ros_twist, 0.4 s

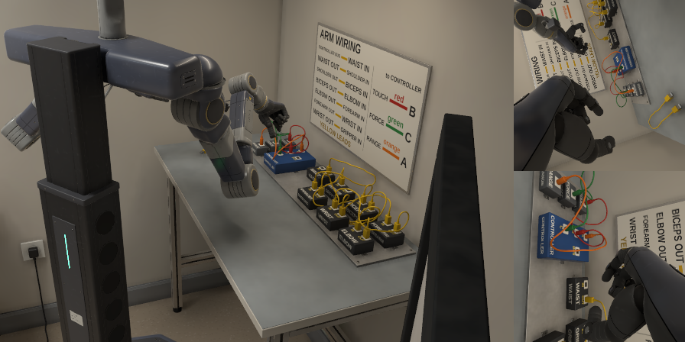R 553 -174 987, 13 -48 -87, 96 26 0, 23, tips 17 20 106, 16 74 107, 7 43 75, -10 40 66, -21 39 60. L 457 241 1053, 85 1 -53, -1 100 0, 20, tips 15 -23 124, 15 -71 126, 6 -44 74, -10 -41 66, -21 -39 60. Base. Camera -887 -954 1637, 77 46 -43, 53 -85 3

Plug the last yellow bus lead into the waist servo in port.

right_twist: {linear: {x: 0.001, y: -0.001, z: -0.001}, angular: {x: 0.00, y: 0.00, z: 0.00}}
right_gripper: {position: 0.023}
right_thumb: {thumb_x: 0.000, thumb_y: 0.000, thumb_z: 0.000}
right_index: {index_x: 0.000, index_y: 0.000, index_z: 0.000}
right_middle: {middle_x: 0.000, middle_y: 0.000, middle_z: 0.000}
right_ring: {ring_x: 0.000, ring_y: 0.000, ring_z: 0.000}
right_little: {little_x: 0.000, little_y: 0.000, little_z: 0.000}
left_twist: {linear: {x: 0.000, y: 0.000, z: 0.000}, angular: {x: 0.00, y: 0.00, z: 0.00}}
left_gripper: {position: 0.020}
left_thumb: {thumb_x: 0.000, thumb_y: 0.000, thumb_z: 0.000}
left_index: {index_x: 0.000, index_y: 0.000, index_z: 0.000}
left_middle: {middle_x: 0.000, middle_y: 0.000, middle_z: 0.000}
left_ring: {ring_x: 0.000, ring_y: 0.000, ring_z: 0.000}
left_little: {little_x: 0.000, little_y: 0.000, little_z: 0.000}
cmd_vel: {linear: {x: 0.076, y: -0.093}, angular: {z: 0.597}}
